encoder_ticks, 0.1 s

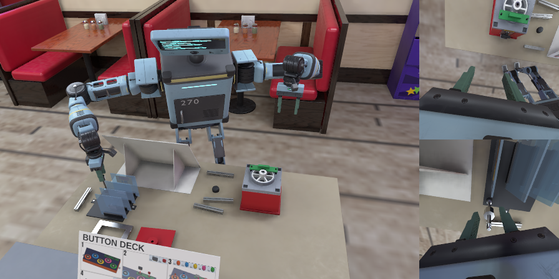R joints 77 88 -65 109 84 -77 -69, 385 -503 113, 0 0 -100, 100 1 0, 44. L joints 112 81 -58 126 104 -104 22, 378 370 344, 15 -8 -99, -42 -91 0, 62. Torso joints 415. Base. Camera 1537 -115 1074, -81 9 -58, 14 99 -5
2919,3054,1305,3292,3007,1173,1260,44,3325,2965,1392,3480,3228,861,2303,62,415,0,0,2048

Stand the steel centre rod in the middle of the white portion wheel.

2903,3046,1295,3284,2994,1197,1262,44,3325,2965,1392,3480,3228,861,2303,62,415,0,0,2048
